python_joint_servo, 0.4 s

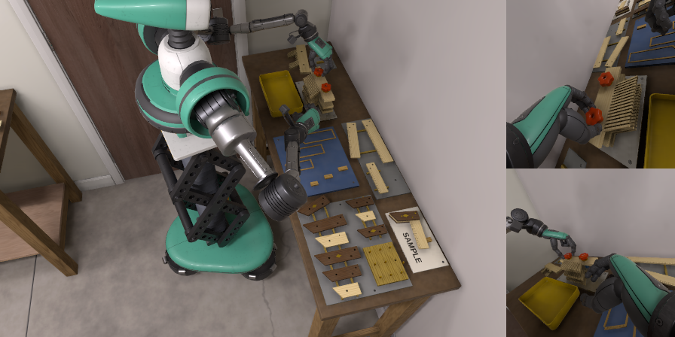R joints 29 73 -72 128 134 19 -19, 377 -79 979, 16 82 -54, 98 -7 19, 32, tips 15 23 124, 24 70 126, 6 70 125, -10 41 66, -21 39 59. L joints 47 27 -40 80 64 -70 -30, 557 98 968, 0 0 -100, -52 86 0, 28, tips 19 -25 124, 23 -69 126, 5 -66 125, -10 -42 56, -22 -42 51. Torso joints 362. Base. Camera -177 -947 2033, 22 55 -81, 91 -42 -4
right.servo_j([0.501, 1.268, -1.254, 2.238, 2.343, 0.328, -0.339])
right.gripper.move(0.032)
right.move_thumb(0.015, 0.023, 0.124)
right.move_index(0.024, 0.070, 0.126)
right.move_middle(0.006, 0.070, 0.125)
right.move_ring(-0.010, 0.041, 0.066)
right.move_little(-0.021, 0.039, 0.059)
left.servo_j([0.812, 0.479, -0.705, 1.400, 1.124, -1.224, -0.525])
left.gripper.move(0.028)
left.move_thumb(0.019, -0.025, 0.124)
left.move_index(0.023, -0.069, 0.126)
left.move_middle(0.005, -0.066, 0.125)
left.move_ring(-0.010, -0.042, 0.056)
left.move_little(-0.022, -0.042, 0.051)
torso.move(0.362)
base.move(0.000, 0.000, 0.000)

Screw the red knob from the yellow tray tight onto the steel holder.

right.move_thumb(0.015, 0.024, 0.124)
right.move_index(0.024, 0.070, 0.125)
right.move_little(-0.021, 0.039, 0.060)
left.servo_j([0.813, 0.479, -0.705, 1.404, 1.128, -1.229, -0.527])
left.gripper.move(0.034)
left.move_thumb(0.019, -0.021, 0.124)
left.move_index(0.023, -0.073, 0.126)
left.move_middle(0.005, -0.069, 0.125)
left.move_little(-0.022, -0.042, 0.052)
